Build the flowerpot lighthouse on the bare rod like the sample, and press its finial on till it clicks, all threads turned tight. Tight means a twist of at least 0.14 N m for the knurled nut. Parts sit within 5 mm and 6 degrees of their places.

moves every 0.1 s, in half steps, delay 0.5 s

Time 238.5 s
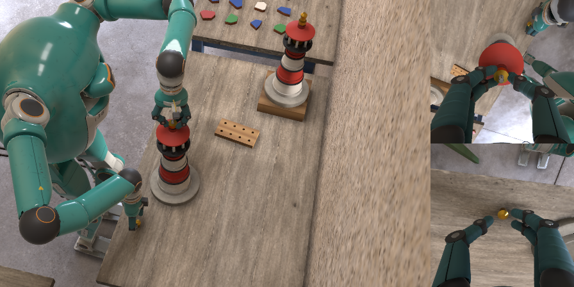C554 R455859436500600500505500600029t500476645i512523646m488523647e411768384 L483784474499600499401499489014t500516645i512484647m488487645e484740549

L500498498498518500500
L500498498500514500500
L498498498500514500500
L499498496500514500500m500514494
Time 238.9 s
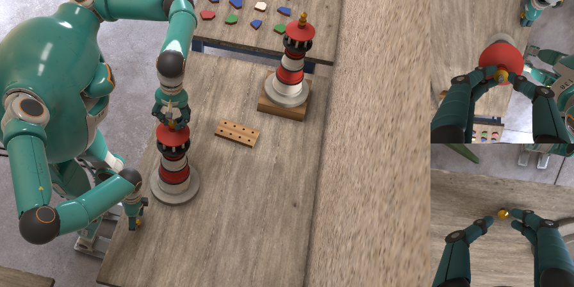C554 R455859436500600500505500600029t500476645i512523646m488523647e411768384 L483784474499600499401499516014t500516645i512484647m488487645e485741549

L498498498500512500500
L498498498498512500500
L498500498498512500500
L499500496500512500500i500523490m500511495
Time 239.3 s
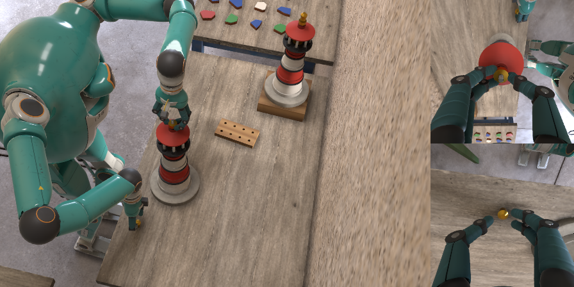C554 R455859436500600500505500600029t500476645i512523646m488523647e411768384 L483784474499600499404500529014t500516645i512483647m488488645e485742549

L497498495500512500500
L497498495500514500500
L496500497500514500500
L496498497500522500500
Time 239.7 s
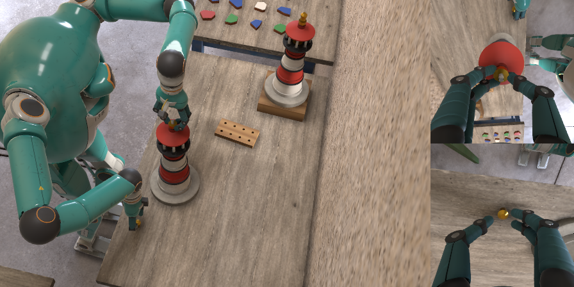C554 R455859436500600500505500600029t500476645i512523646m488523647e411768384 L483784474500600498408500538012t500516644i512483647m488490645e485742549

L496498497500532500500
L497498495498528502500i500525489m500508497
L494498497500518502500
L494500497500514500500t500479489i500527488
